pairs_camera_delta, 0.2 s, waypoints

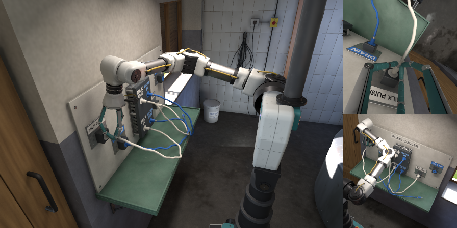R -239 95 861, -14 88 45, -32 39 -86, 4, tips 0 -12 198, 4 5 198, 0 6 194. Base. Camera 782, -4 -86 -50

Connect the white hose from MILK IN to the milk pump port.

position x=-14 y=-3 z=+5 rotation rx=+0.1 ry=+0.0 rz=+0.4 grip=+67 thumb thumb_x=+0 thumb_y=+43 thumb_z=-23 index index_x=-48 index_y=-31 index_z=-36 middle middle_x=+38 middle_y=-28 middle_z=-27 | base forward=+0 left=+0 turn_left=+0.0
